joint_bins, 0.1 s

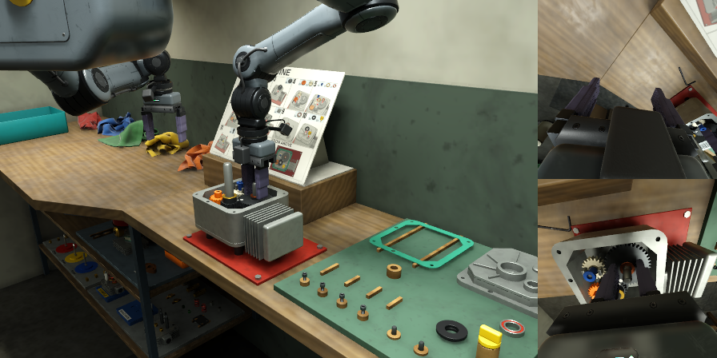R joints 76 24 -110 96 -65 -15 6, 418 -109 126, 0 0 -100, -43 -90 0, 32. L joints 40 -7 25 59 -77 -111 60, 590 229 193, 0 0 -100, 0 -100 0, 94. Torso joints 656. Base. Camera -512 -499 521, 88 34 -34, 34 -94 -4

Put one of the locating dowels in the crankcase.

133 130 131 135 122 130 132 108 128 128 127 128 128 129 128 255 128 128 128 128
